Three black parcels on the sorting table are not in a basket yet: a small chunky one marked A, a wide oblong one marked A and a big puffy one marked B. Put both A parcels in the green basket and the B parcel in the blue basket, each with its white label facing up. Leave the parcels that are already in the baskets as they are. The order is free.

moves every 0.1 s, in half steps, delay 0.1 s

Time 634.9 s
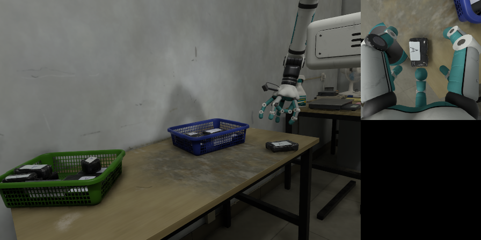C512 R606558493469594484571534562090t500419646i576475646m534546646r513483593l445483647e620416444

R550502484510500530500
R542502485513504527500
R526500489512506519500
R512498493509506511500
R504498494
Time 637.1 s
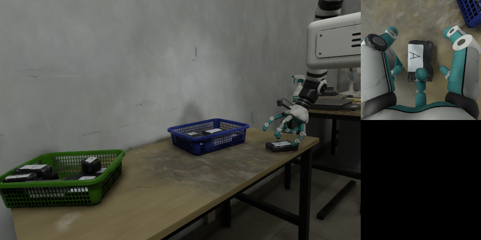C512 R605578488445583492559545567090t500419646i576475646m534546646r513483593l445483647e630434450

R497522497
R499510498
R499502498
hold
hold
Rm494492500l510503500
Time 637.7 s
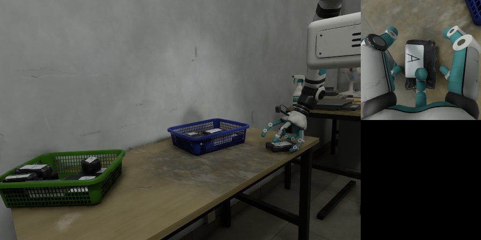C512 R604583488445583493559545567090t500419646i576475646m534546646r513483593l445483647e629439451

Rm494492502l510503501
Rm494492502l510503501
Rm494492501l510503501
Rm493490500l511503500
Rm493490499l511504499
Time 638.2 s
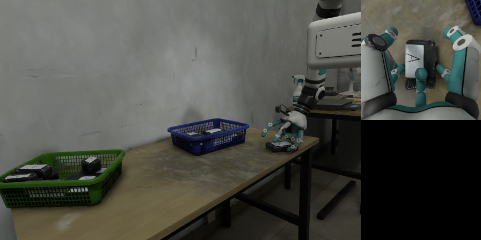C512 R604583488445583493559545567083t500419646i576475646m527537648r513483593l457486648e629439451

Rm493490498l512504498
Rm493491498l511504498
hold
hold
hold
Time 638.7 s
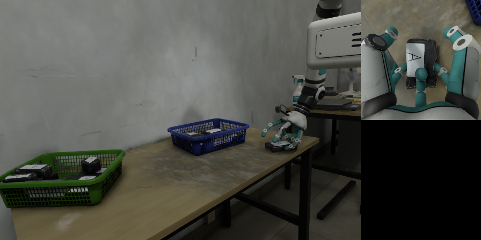C512 R604583488445583493559545567076t500419646i576475646m522528648r513483593l467488648e629439451

hold
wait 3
R491480493
R478462489
R456450481
R435448472
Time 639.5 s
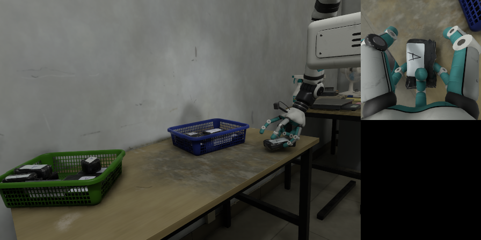C512 R600578487445583493559545567076t500419646i576475646m522528648r513483593l467488648e628435450

R421452465498502501500
R413460462499504503500
R406468460501504502500
R405474458500504500500
R405480457500506500500
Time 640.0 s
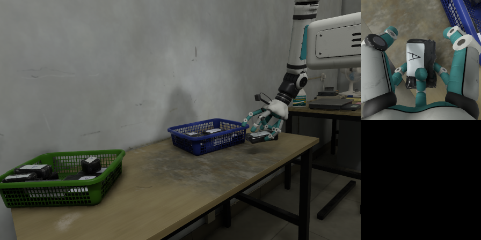C512 R577568478445583494561545566076t500419646i576475646m522528648r513483593l467488648e613421447

R403482457501506502500
R404484459501506502500
R406484460500506500500
R405482458500506500500
R404482459501506502500
